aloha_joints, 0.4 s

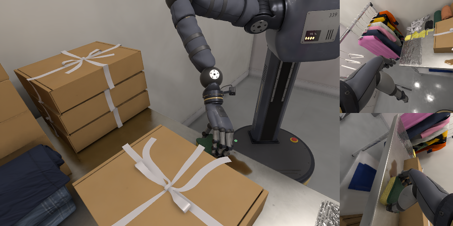R joints -33 115 -4 116 13 -19 61, 498 -427 21, 28 -35 -89, 83 55 4, 80, tips 14 -2 124, 21 93 125, 4 93 125, -13 86 122, -27 88 109. L joints 123 3 -82 79 85 -97 76, 501 -88 381, 0 0 -100, -100 0 0, 96, tips 15 12 123, 21 -106 124, 4 -106 125, -13 -107 122, -28 -104 102. Torso joints 607. Camera 945 -487 498, -79 -12 -60, -8 99 -10
[2.153, 0.048, -1.430, 1.387, 1.482, -1.696, 1.330, 1.00, 0.015, 0.012, 0.123, 0.021, -0.106, 0.124, 0.004, -0.106, 0.125, -0.013, -0.107, 0.122, -0.028, -0.104, 0.102, -0.576, 2.000, -0.071, 2.024, 0.234, -0.339, 1.073, 0.83, 0.014, -0.002, 0.124, 0.021, 0.093, 0.125, 0.004, 0.093, 0.125, -0.013, 0.086, 0.122, -0.027, 0.088, 0.109, 0.607]

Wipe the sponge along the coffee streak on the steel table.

[2.151, 0.047, -1.431, 1.386, 1.482, -1.694, 1.330, 1.00, 0.015, 0.012, 0.123, 0.021, -0.106, 0.124, 0.004, -0.106, 0.125, -0.013, -0.107, 0.122, -0.028, -0.104, 0.102, -0.824, 2.110, 0.197, 1.994, 0.286, -0.425, 1.141, 0.68, 0.015, 0.003, 0.124, 0.021, 0.091, 0.125, 0.004, 0.091, 0.125, -0.012, 0.086, 0.122, -0.027, 0.088, 0.109, 0.607]
